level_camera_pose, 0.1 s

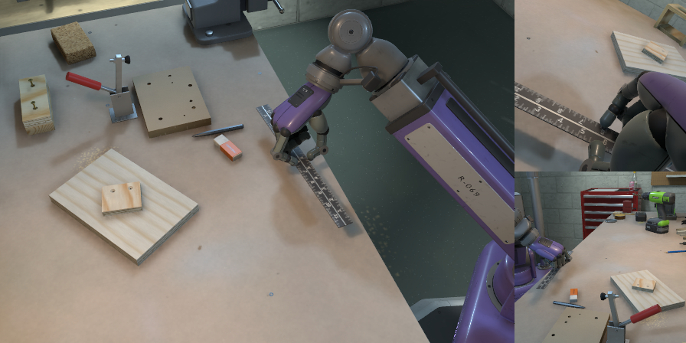R 74 721 683, 12 96 -26, -91 0 -41, 3, tips 18 31 104, 18 64 105, 7 32 71, -8 28 65, -17 31 57. Camera 761, 0 74 68, 100 0 0
R518680421512596474409500459003t500500500i500500500m500500500r500500500l500500500

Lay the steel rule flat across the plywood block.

R518680421512596473409500459000t501508496i502490495m500500499r500500498l501500501
